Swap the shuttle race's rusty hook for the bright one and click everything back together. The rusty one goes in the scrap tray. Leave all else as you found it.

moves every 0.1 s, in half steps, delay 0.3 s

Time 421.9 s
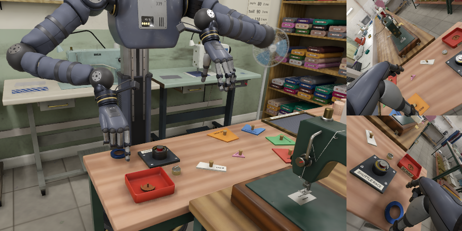C522 R463599438500600500549500413072t516488623i515606624m507544574r490540566l479539559e374541486 L534554474500600500457500590096t515512623i521394624m504394625r487393622l472396602e592520539

Rt500511492i501489485
R499504502t501513483i502490489
Ri501490496
R500504500t500511490i501490499
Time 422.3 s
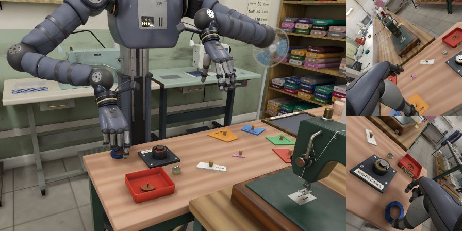C522 R463600438500600500549500413046t515503624i515584619m507544574r490540566l479539559e374542487 L534554474500600500457500590096t515512623i521394624m504394625r487393622l472396602e592520539

Rt500510497i500495500
R500504500t501511499i501495500
R500504500t500501499i500498499
Rt500504498i501492496m500500498r500500498l500500498
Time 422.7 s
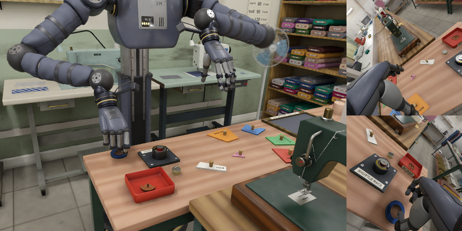C522 R462601438500600500549500413025t516517607i517570608m507544574r490540566l479539559e374542487 L534554474500600500457500590096t515512623i521394624m504394625r487393622l472396602e592520539

R500502500t500501500i500499500m499500500r500500501l501500500
R500504500r500500501l500500501
R500504500t501501501i500501502m500500501r500500501
R500504500t501507498i501493498m500500499r500500498l500500499
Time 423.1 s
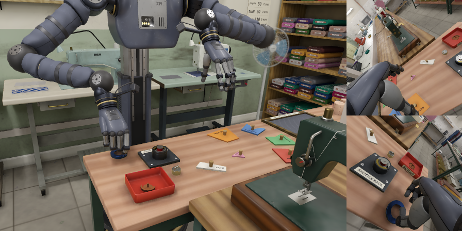C522 R462601438500600500549500413015t517524606i517566607m507544574r490540566l479539559e374542487 L534554474500600500457500590096t515512623i521394624m504394625r487393622l472396602e592520539

R500504500t501502500i500501500m500500501r500500499l501500500
R502504501i499502500m500500501r500500501
Rt500498501i499504501r500500501
R500504500
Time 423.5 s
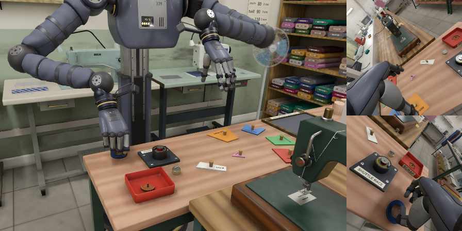C522 R462602438500600500549500413010t517528606i518563607m506544574r490540566l478539559e375542487 L534554474500600500457500590096t515512623i521394624m504394625r487393622l472396602e592520539

hold
R500504500
hold
hold
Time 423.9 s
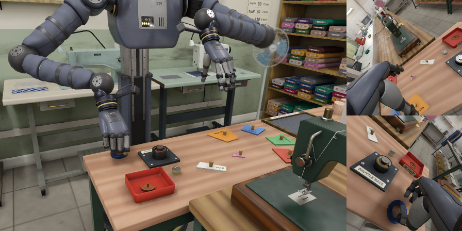C522 R462603438500600500549500413010t518529606i518565607m506544574r490540566l479539560e375543487 L534554474500600500457500590096t515512623i521394624m504394625r487393622l472396602e592520539

hold
R500506500
R500512500
R500514503
R499516502
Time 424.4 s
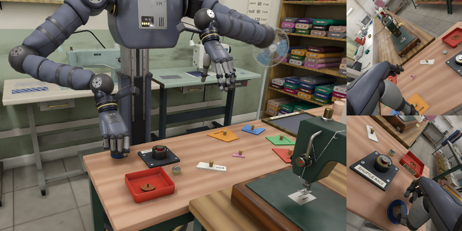C522 R462604438500600500549500413011t518529606i517565608m506544574r490540566l479539560e375543487 L534554474500600500457500590096t515512623i521394624m504394625r487393622l472396602e592520539

R500514500499500502500
R500508500
hold
hold
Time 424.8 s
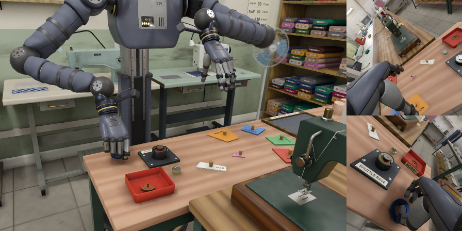C522 R462607439500600500549500413011t518529606i517565608m506544574r490540566l479539560e375544488 L534554474500600500457500590096t515512623i521394624m504394625r487393622l472396602e592520539

hold
R499504502t500505500i501495500
R499502502
Ri501495500
Ri500495500
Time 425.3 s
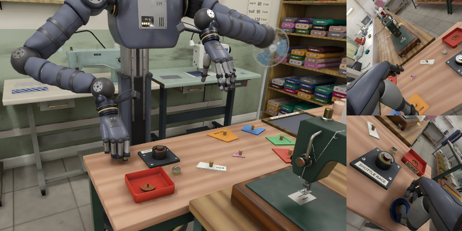C522 R463607438500600500549500413010t518529606i518565608m506544574r490540566l479539560e376545488 L534554474500600500457500590096t515512623i521394624m504394625r487393622l472396602e592520539

Rt500502500i499500500
Rt500502500
Rt500503500i500502500
Rt500503500
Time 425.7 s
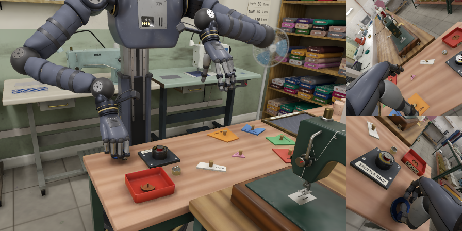C522 R462607438500600500549500413003t517533606i518559608m506544574r490540566l479539560e376545488 L534554474500600500457500590096t515512623i521394624m504394625r487393622l472396602e592520539

Rt500503500
Rt500503500
hold
Rt500502500
hold
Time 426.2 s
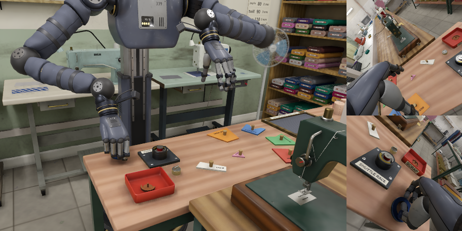C522 R462607439500600500549500413001t517536607i518561608m506544574r490540566l479539560e376545488 L534554474500600500457500590096t515512623i521394624m504394625r487393622l472396602e592520539

R500500500
R500498500t500502500
R500494500t500499499i500498499m500500499
R501490498t501502498i501495498m500500497r500500497l500500498
R503486497i501494498
R504486495t500501501i500496501m500500501r500500501l500500501
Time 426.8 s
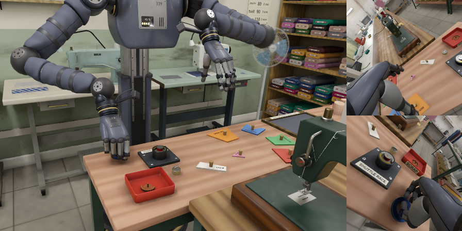C522 R462607439500600500549500413000t517539607i518561608m506544574r490540566l479539560e376545488 L534554474500600500457500590096t515512623i521394624m504394625r487393622l472396602e592520539

R508488491t500502501i500497501
R512490486i500496501
R513492485t500501500i500497500
R514496486t500502499i500497499r500500499l500500499
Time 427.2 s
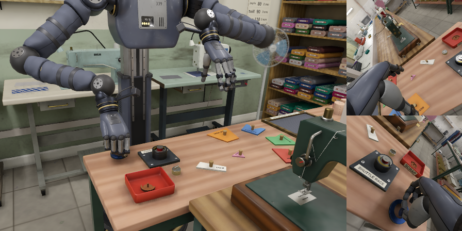C522 R463604438500600500549500413000t518540606i519556607m506543573r490540565l479539559e376544488 L534554474500600500457500590096t515512623i521394624m504394625r487393622l472396602e592520539

R509498492t500505497i501495497m500500497r500500497l500500497
R503498497l501500497
Rt500502499i500498499m500500497r500500497l501501497
Rm500500497r500500497l501501497
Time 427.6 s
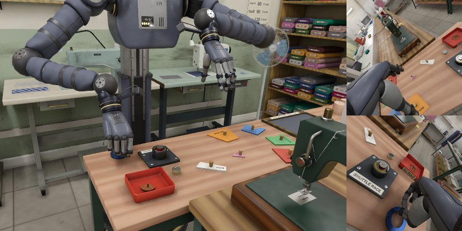C522 R466603435500600500549500413000t518541606i519553608m506543574r490540566l479539559e379545486 L534554474500600500457500590096t515512623i521394624m504394625r487393622l472396602e592520539

R499500502m500500497
R495500506500506500500r500501498l500500499
R488500514500514500500t500501499i500499499
R482502521500524500500
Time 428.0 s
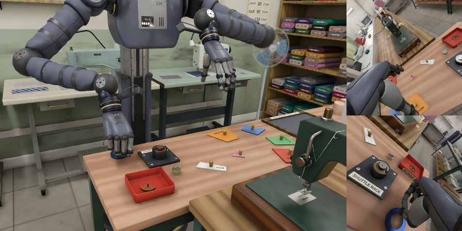C522 R466603435500600500549500413000t517542606i519553608m506544569r490540562l479540555e379545485 L534554474500600500457500590096t515512623i521394624m504394625r487393622l472396602e592520539

R476502525500532500500e493510520
R479504524500530500500
R482508521500526500500
R487512515500518500500
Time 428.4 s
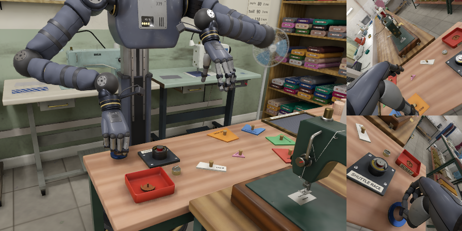C522 R463603438500600500537500407000t517541606i519553607m506544568r490541560l479540555e378546488 L534554474500600500457500590096t515512623i521394624m504394625r487393622l472396602e592520539

R494512508500508500500
R497512503
R497510500500502500500
R494506498t500502499i500498499
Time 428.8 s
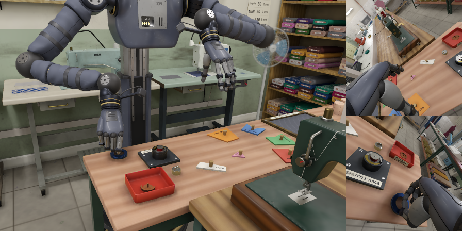C522 R459605442500600500521500402000t517541606i519553607m506544568r490541560l479540555e377549492 L534554474500600500457500590096t515512623i521394624m504394625r487393622l472396602e592520539

R490502497
R481500497
R474500496
R467500493
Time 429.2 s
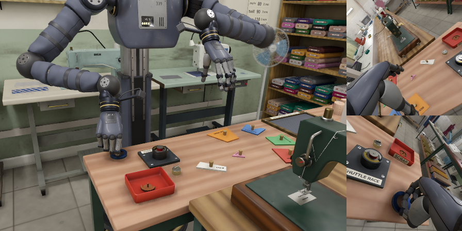C522 R459606442500600500520500402000t517541606i519553607m506544568r490541560l479540555e377549493 L534554474500600500457500590096t515512623i521394624m504394625r487393622l472396602e592520539

R461500490
R457500492
R455500491
R458502491
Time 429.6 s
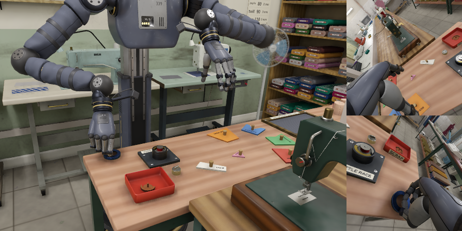C522 R452606441500600500520500402000t517541606i519553607m506544568r490541560l479540555e373546494 L534554474500600500457500590096t515512623i521394624m504394625r487393622l472396602e592520539

R462502492i500499499
R468500494t501503499i501497499
R477500496m500501499r500501499l500501499
R486500498m500501498r500501498
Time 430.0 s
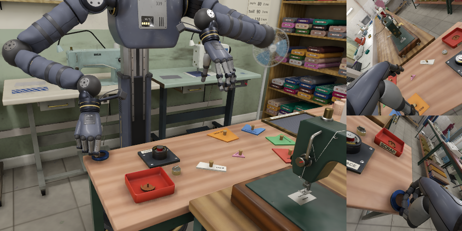C522 R443606439500600500520500402000t517541606i519553607m506544568r490541560l479540555e366539495 L534554474500600500457500590096t515512623i521394624m504394625r487393622l472396602e592520539

R491502498l500501498
Rm500500498
Rt500504498r500500499
Ri500497498m500500498r499501498l500500499
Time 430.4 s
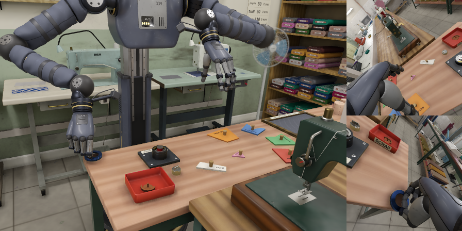C522 R438606438500600500520500402000t518541606i520552607m506544567r490542559l478541554e363535495 L534554474500600500457500590096t515512623i521394624m504394625r487393622l472396602e592520539

hold
Rm500501498l500501499
R494500500t501504498r500501499
R492500501
R492500501e494488495
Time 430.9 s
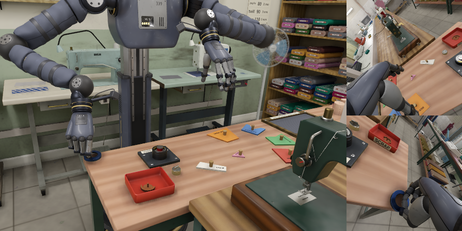C522 R438606438500600500520500402000t517542606i519552607m507544564r490543557l478541552e363535495 L534554474500600500457500590096t515512623i521394624m504394625r487393622l472396602e592520539

R492500501l500500499
hold
Rt500502499i500498500r500500499
R502496501t501504498i501497499m500499501r500499501l501499501
